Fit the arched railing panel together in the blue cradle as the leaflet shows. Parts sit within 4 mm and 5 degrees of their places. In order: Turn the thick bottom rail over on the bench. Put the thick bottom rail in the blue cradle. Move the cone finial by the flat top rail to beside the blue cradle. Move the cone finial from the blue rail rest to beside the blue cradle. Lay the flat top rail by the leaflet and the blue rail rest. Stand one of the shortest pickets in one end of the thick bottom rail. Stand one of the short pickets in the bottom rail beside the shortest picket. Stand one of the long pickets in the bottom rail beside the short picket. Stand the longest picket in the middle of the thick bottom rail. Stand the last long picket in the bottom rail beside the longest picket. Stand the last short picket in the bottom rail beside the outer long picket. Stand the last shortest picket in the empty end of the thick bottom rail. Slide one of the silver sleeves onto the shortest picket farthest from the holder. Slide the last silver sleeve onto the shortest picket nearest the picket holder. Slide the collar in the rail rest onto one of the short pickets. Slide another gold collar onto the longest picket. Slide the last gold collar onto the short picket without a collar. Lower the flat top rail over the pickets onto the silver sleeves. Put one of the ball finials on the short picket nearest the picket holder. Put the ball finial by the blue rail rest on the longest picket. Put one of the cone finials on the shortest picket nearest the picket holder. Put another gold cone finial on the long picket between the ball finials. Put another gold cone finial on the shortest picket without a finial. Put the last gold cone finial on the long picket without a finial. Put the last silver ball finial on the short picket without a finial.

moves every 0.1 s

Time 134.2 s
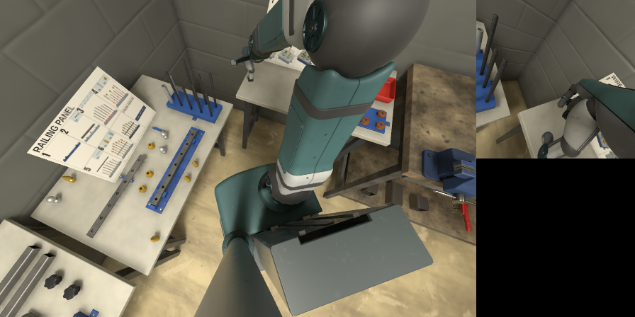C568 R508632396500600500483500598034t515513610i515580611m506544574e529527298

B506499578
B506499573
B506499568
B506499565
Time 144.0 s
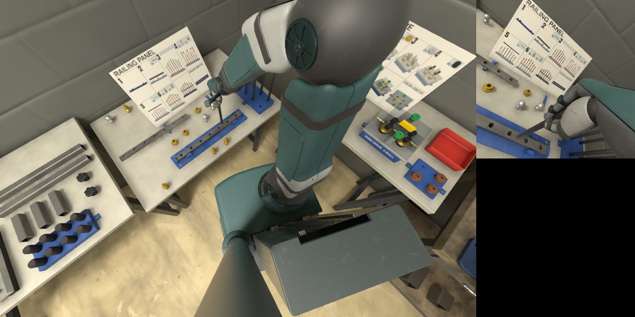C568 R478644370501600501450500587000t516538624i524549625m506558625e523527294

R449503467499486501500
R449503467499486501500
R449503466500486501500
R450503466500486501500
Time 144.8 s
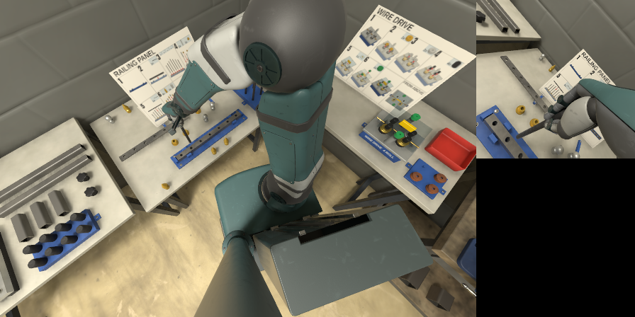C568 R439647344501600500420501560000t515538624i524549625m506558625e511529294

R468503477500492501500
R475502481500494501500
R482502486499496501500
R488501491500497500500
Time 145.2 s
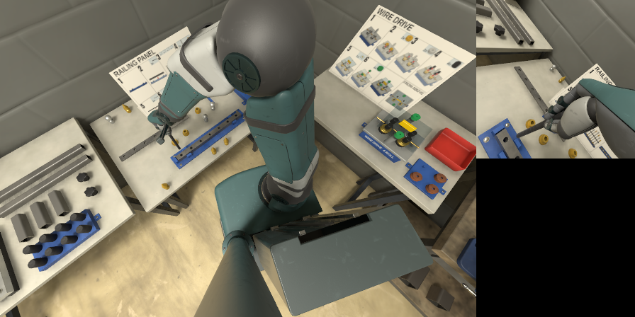C568 R429649337500600500414500552000t515538624i523549625m506558625e506531294

R493500494500498500500
hold
hold
hold
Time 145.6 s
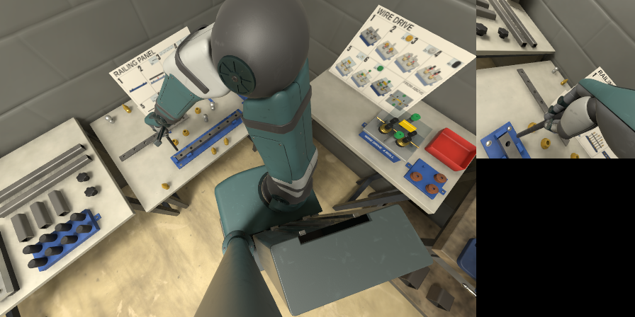C568 R427649335500600500414500550000t515538624i523549625m506558625e505531294

hold
R502500497
R505502495
R508503492500499500500
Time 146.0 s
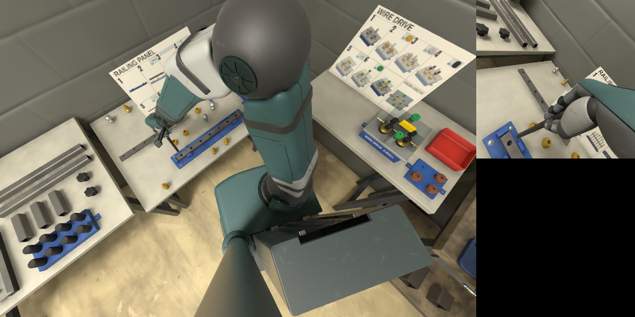C568 R427649334500600500413500550000t515538624i523549625m506558625e505531294

R508503491
R507503492500499500500
R505503494
R503505496
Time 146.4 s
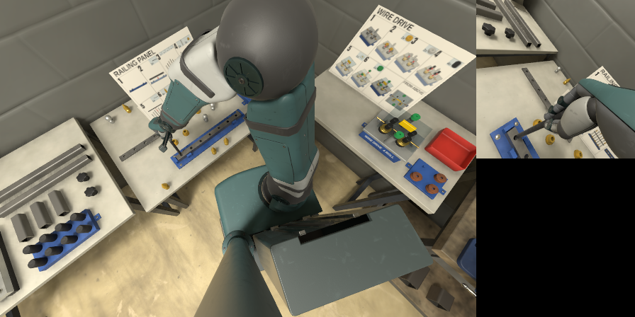C568 R430651331500600500413500549000t515538624i523549625m506558625e506530293

R502506498
R501506500
R500505500
R500503500t498509497m500491496
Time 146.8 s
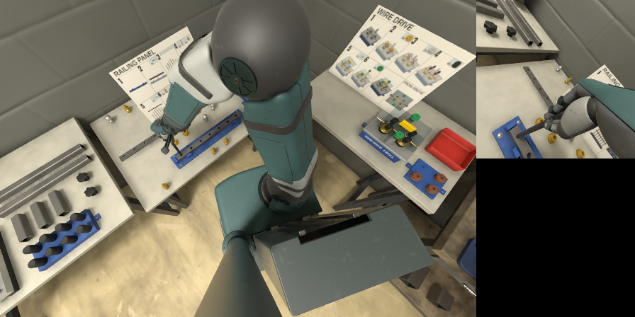C568 R431653331500600500413500549000t515538624i523549625m506558625e505531294

hold
hold
R500504500
R499508500
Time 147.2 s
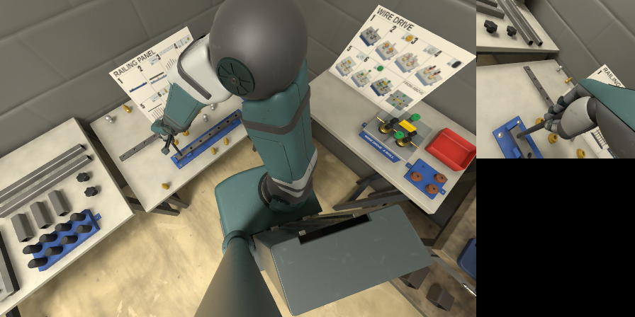C568 R431654331500600500413500549000t514538624i523549625m506558625e504531294

R499510500
R499509500
R500506499
hold
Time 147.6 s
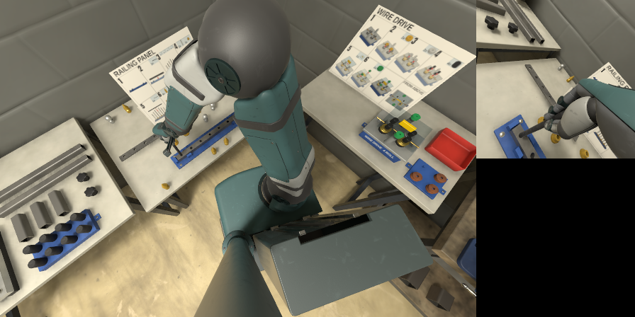C568 R430658331500600500413500549000t514538624i523549625m506558625e501533296

hold
R500499500
R500500500t499507498i500499500m500494497
Rt500502499m500498499
Rt500499500i500501500m500501500
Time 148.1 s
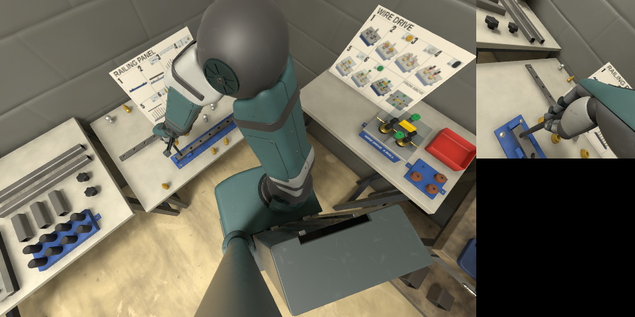C568 R430658331500600500413500549001t514537624i524549625m506558625e501533296

R500499500t500497500i500503500m500503500
Rt500496500i500506501m500505500
Rt501485500i500522500m500515500
Rt501487500i502524500m500512500
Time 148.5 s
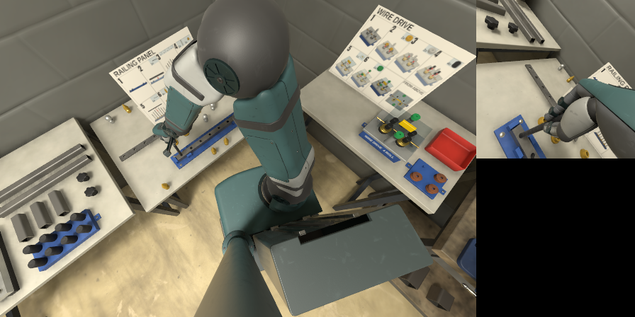C568 R430658331500600500413500549013t514531624i523553627m506565625e501533296

Rt501491500i501517499m500507500
hold
Ri500502500m500499500
hold
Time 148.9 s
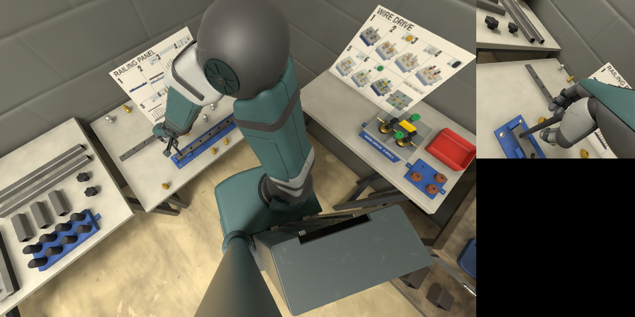C568 R430658331500600500413500549034t515522624i524570625m506571625e501533296

hold
hold
R500486500t500494500i500506500m500506500
R500473500
R501466500i500505500
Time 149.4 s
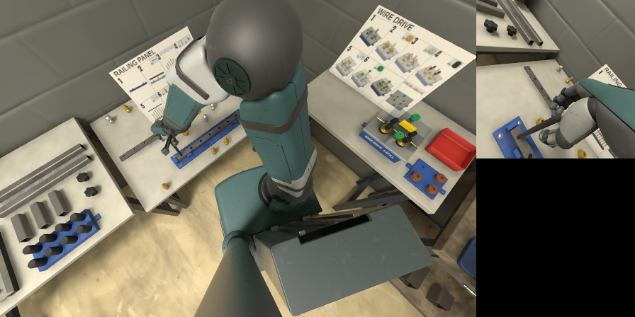C568 R430653331500600500413500549042t515518624i524575625m506575625e505531293

R504469502
R513478511500503499500
R525486521500507499500
R536490529500510500500
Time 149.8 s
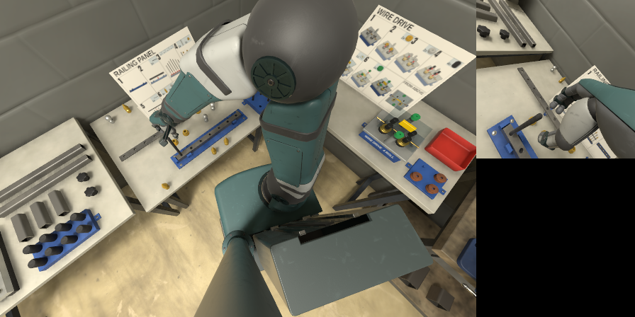C568 R435643335500600500415500553045t515516624i524577625m506577625e514528290

R542491534501512499500
R546492537501513499500
R547493539501514499500
R547493539501514499500
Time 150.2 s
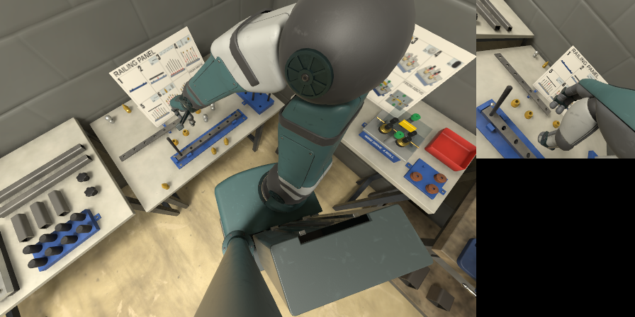C568 R452640348501600501426500567046t515516624i524577625m506577625e522526288

R547493540501514498500
R547494540501514498500
R547495541501514498500
R548496540501513498500
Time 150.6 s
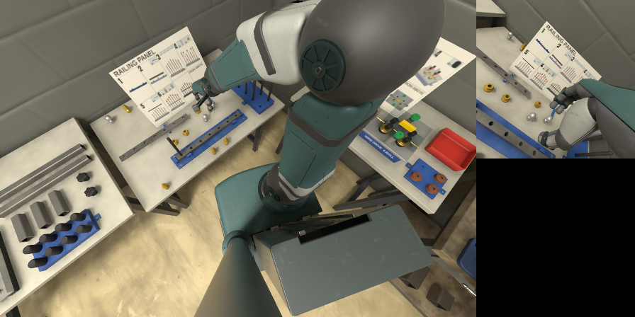C568 R470637363502600501440501580046t515516624i524577625m506577625e526526288

R549496539501513498500
R550496537502513498500
R552495535502513498500
R553494534501513498500
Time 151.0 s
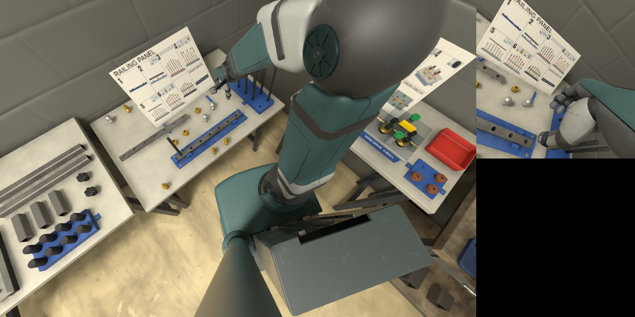C568 R488636378505600502456500590046t515516624i524577625m506577625e528526290

R553494534501514499500
R552495535501514499500
R551495536501513499500
R549497539500513500500
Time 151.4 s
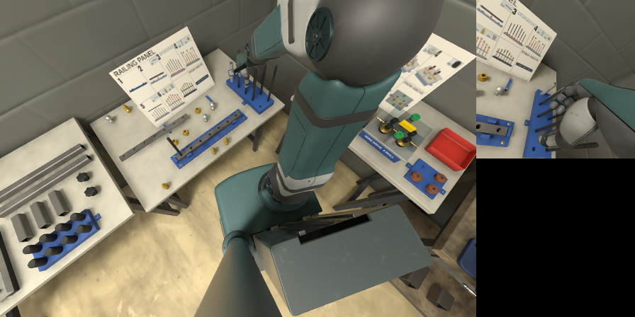C568 R505633390505600501471500596046t515516624i524577625m506577625e529527295

R546499542500513501500
R541503546500512501500
R537505549501511502500
R531509550501511503500
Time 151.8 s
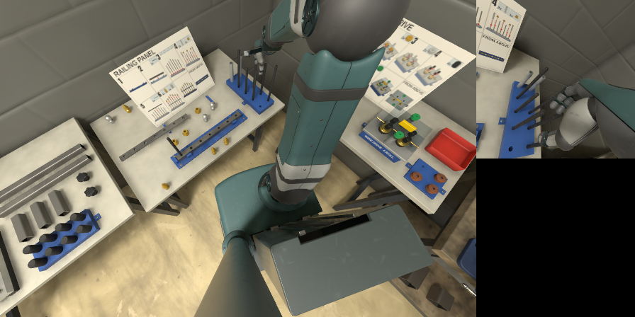C568 R521633407504600500488501599046t515516624i524577625m506577625e531531309

R526511547501510503500
R518513535501507502500
R511513522501504501500
R505509510
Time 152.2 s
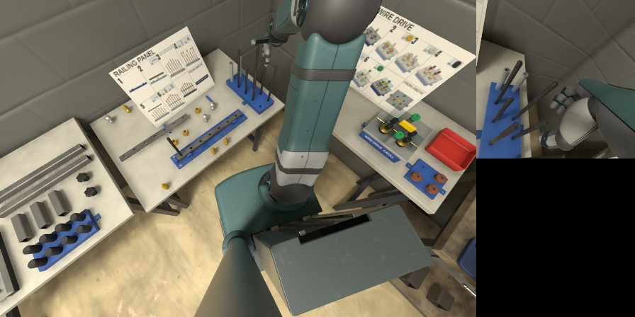C568 R530638424500600500501500600046t515516624i524577625m506577625e533537321

hold
hold
R500500500500500500500
hold
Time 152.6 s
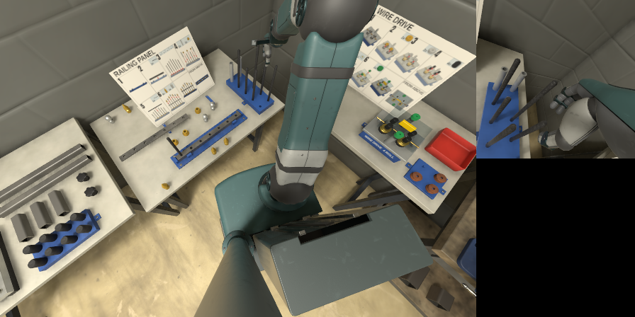C568 R530639425500600500501500600046t515516624i524577625m506577625e533538323

hold
R500508500t500506500i500495500m500495500
R500516500
R500526501i500495500m500495500
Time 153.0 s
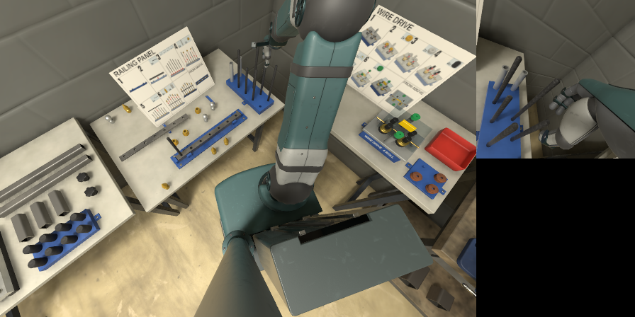C568 R530641425500600500501500600041t515519624i524574625m506575625e533539324

R500530501t500504500i500495500m500495500
R500528500t500504500i500495500m500495500
R500521500t500504500i500495500m500495500
R500511499t500504500i500495500m500495500
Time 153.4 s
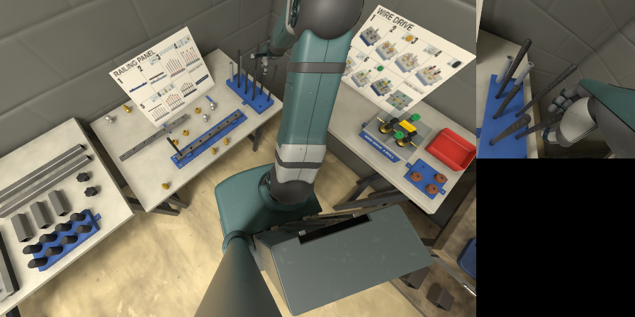C568 R530653425500600500501500600028t515525624i524568625m506568625e533542330

Rt500504500i500495500m500495500
Rt500504500i500495500m500495500
R501500500t500504500i500495500m500495500
Rt500504500i500495500m500495500
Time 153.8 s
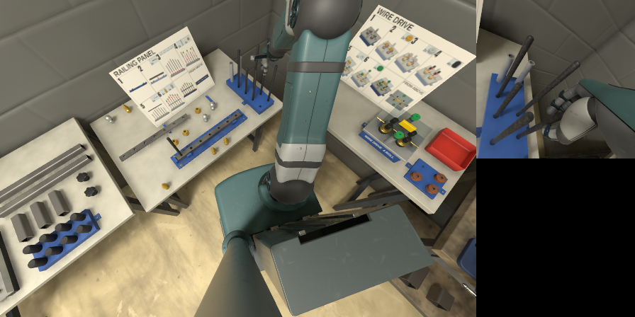C568 R530654425500600500501500600018t516529624i524562625m506562625e533543330

Rt500504500i500495500m500495500
Rt500505500i500495500m500495500
Rt500505500i500495500m500495500
Rt499505500i500494500m500495500
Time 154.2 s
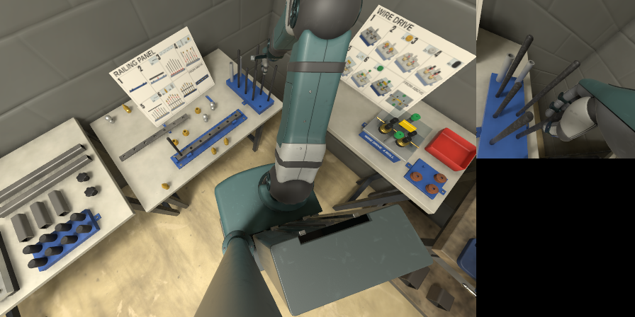C568 R531654425500600500501500600007t516534625i524556626m506556625e533543330

Rt499500500i500495500m500497500
Rt500505499i499498499m500498499
Rt501510497i498498498m500497498
Rt502514495i498497498m500496497
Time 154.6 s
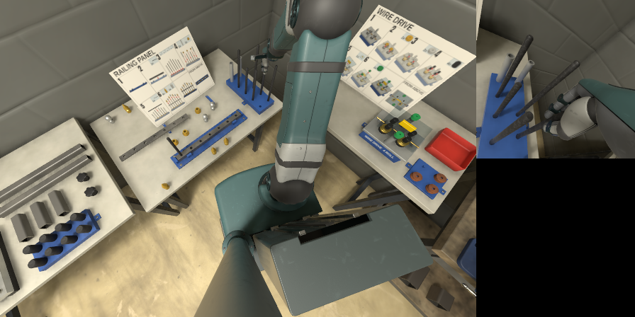C568 R531654425500600500501500600004t515535625i524554626m506555626e533543330

Ri499496498
Rt501512496i499493498m499493497
R500498500
R500496500
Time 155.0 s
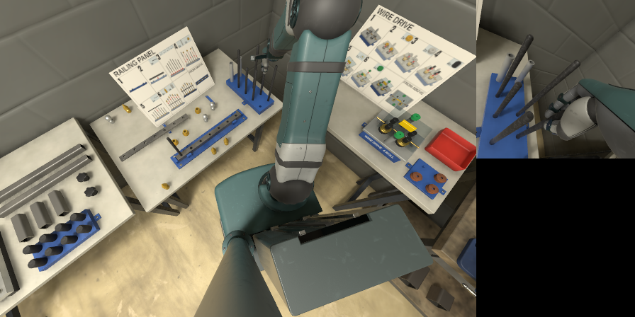C568 R531654425500600500501500600002t516537624i524554626m506554625e533543330

R500493500
R500490500
R500485500t500510497i498495498m500495498
R500480500t500509497m500496498
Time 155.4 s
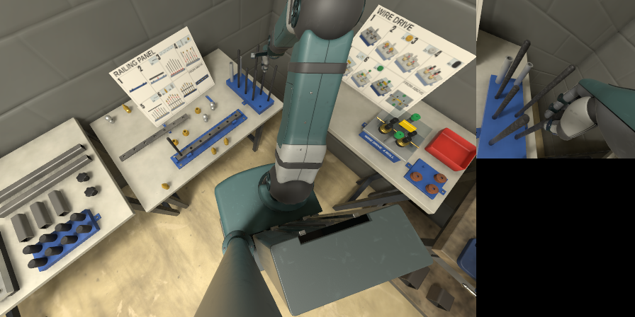C568 R531650425500600500501500600002t516536624i524553626m506554625e533541328

R499474500t500510497m500495498
R499470499501500500500t501512496i499494497
R497466499502499500500m500494497
R496462498503498499500
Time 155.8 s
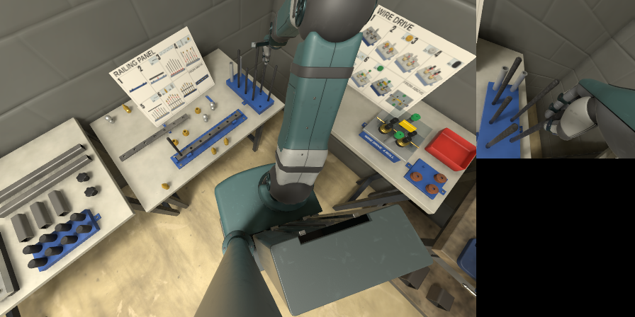C568 R530639425500600501501499600002t515536624i524553625m506554626e533537322

R492458496504497499500i498494498
R489456493505496499500
R484455490507495499500
R480456487508494498500
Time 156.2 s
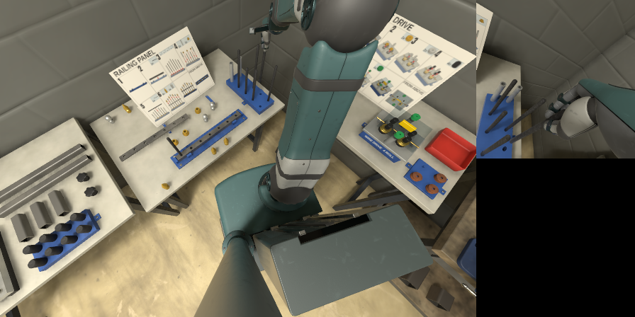C568 R526621422502600509495491599002t516536624i524553625m506554625e532531311

R475459483509492498500
R470464479509491498500
R467473476508491499500
R464482473506491500500
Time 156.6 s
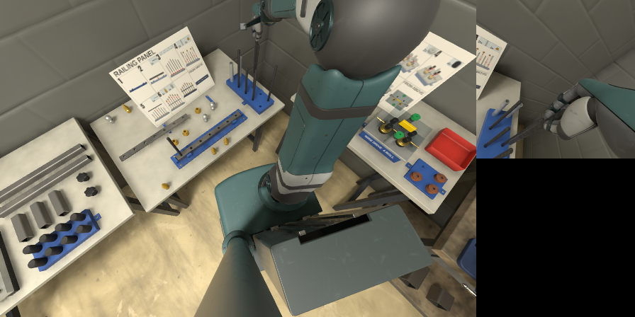C568 R515607415502598522483479596002t516537624i524553625m506554625e531527296

R462492471503491500500
R461500469501490500500
R461508469500490500500
R461513470498490500500
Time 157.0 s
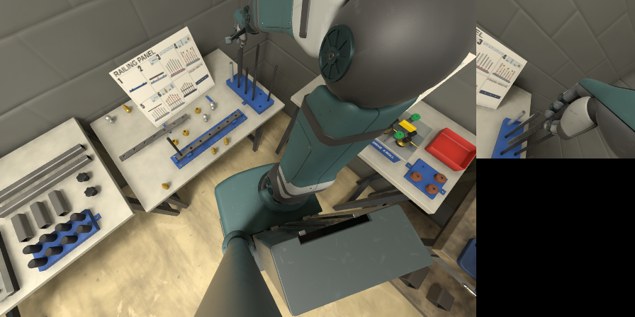C568 R502605404500597525472476593002t516537624i524553625m506554625e531525286

R461517470497490500500
R461521470496491500500
R462522470495491500500
R462522470495490500500
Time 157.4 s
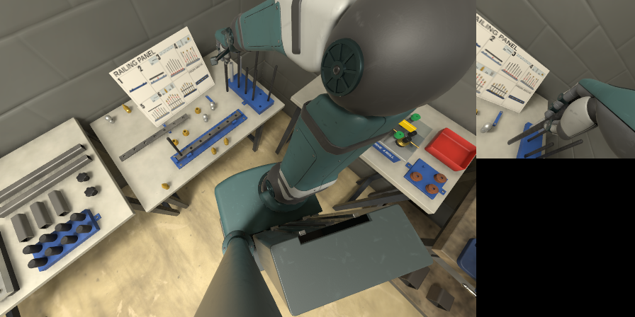C568 R486614391497598521459480589002t516537624i524553625m506554625e530525284

R461522470496489499500
R461521468496489499500
R460520467496489499500
R461520465496489499500
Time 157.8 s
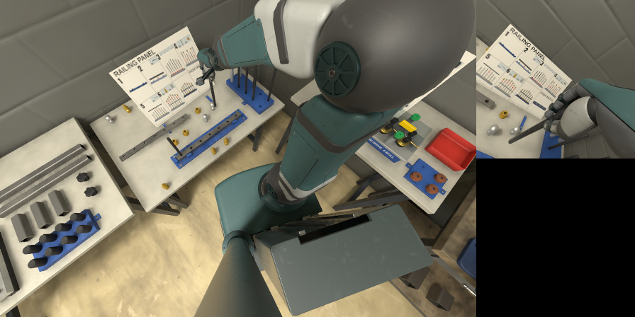C568 R471622378496599515445485582002t516537624i524553625m506554625e528525285

R461519464496489499500
R462518464496489499500
R462519464495489499500
R463519464495489499500
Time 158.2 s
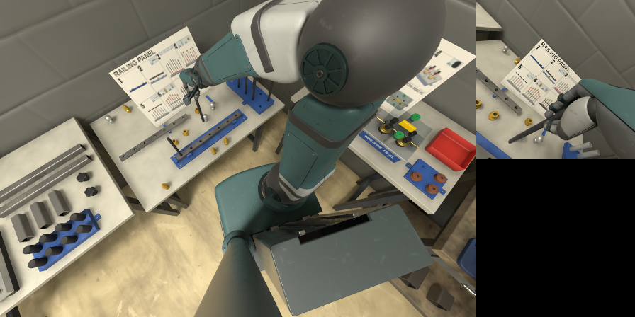C568 R456630364497599509433491573002t516537624i524553625m506554625e525526288

R464519466495490498500
R467518468495491498500
R471516472496493499500
R475515475496494499500
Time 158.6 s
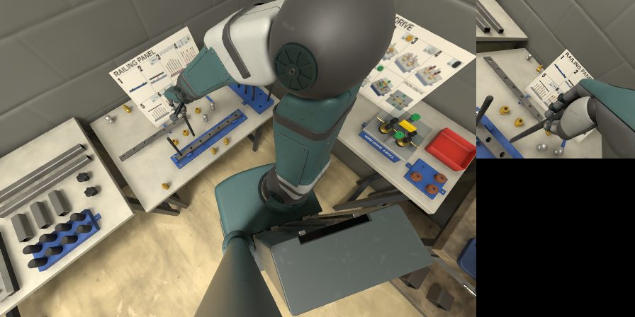C568 R445637353499600504425496566002t516537624i524553625m506554625e519527291

R480512480497495499500
R485508486498496499500
R490504491
R495502494499499500500
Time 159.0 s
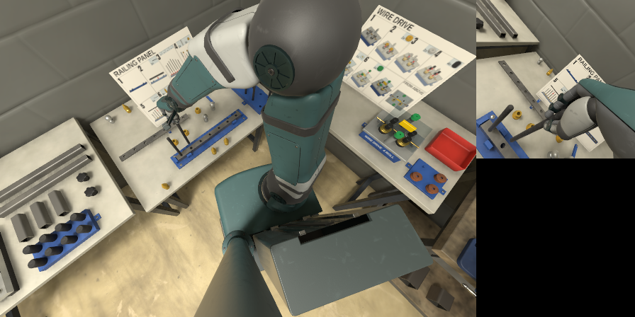C568 R438641346500600501420500561002t516537624i524553625m506554625e514528292

R498501496
R499500498
hold
hold
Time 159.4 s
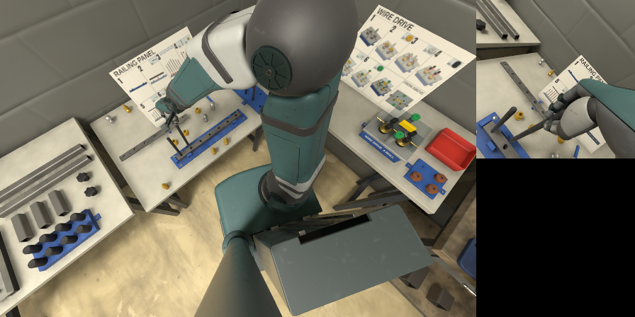C568 R437642345500600500420500560002t516537624i524553625m506554625e514528292

R502501499
R503503498
R505503497
R505502496
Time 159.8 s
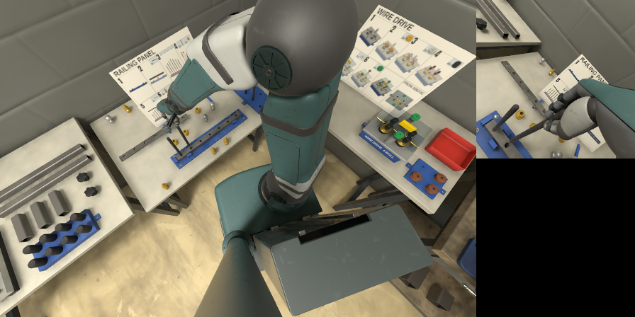C568 R438643344500600500420500560002t516537624i524553625m506554625e514528292

R505503496
R504504497
R502505499
R501506500
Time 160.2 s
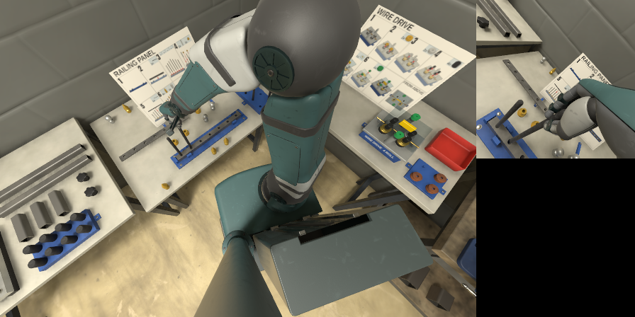C568 R440645343500600500420500560002t516537624i524553625m506554625e514528292

R500506500
R500505500
R501505499
hold
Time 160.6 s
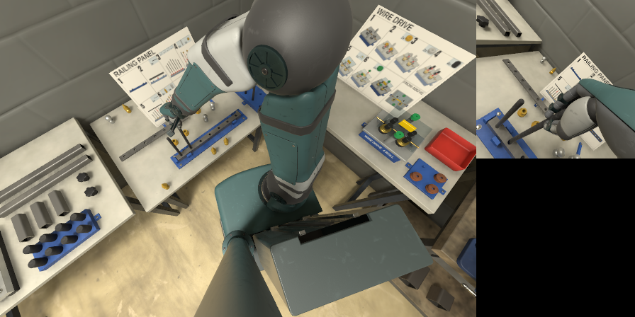C568 R440646343500600500420499560002t516537624i524553625m506554625e513529293

hold
hold
R500500499
R501497499
R501496499
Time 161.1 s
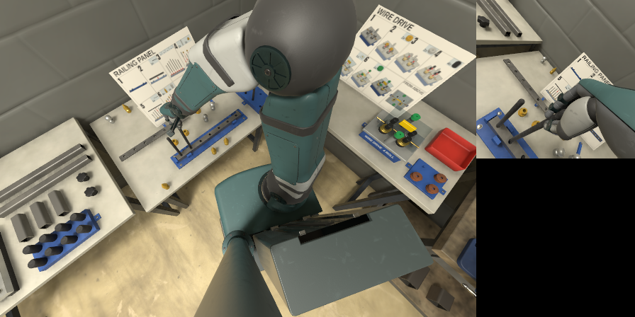C568 R440645343500600500420500560002t516537624i524553625m506554625e514528292

R501496499
hold
R500500499
R500502499
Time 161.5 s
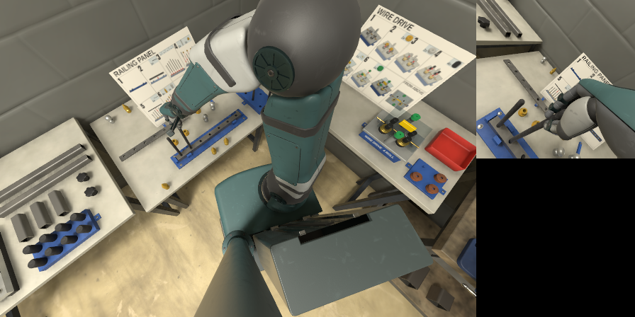C568 R440645342500600500420500560002t516537624i524553625m506554625e514528292

R501504500
R501505500
R500505500
hold
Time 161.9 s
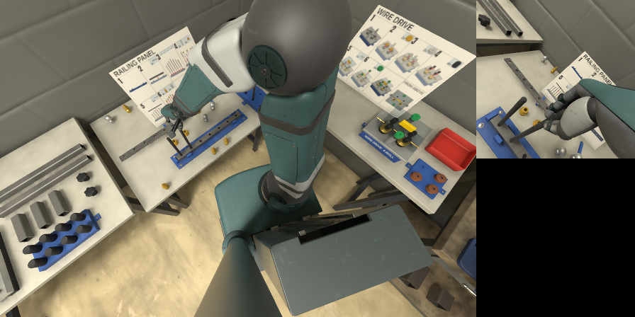C568 R440647342500600500420500560002t516537624i524553625m506554625e513529293

R500500500t500511497m500493497
hold
hold
R501503498
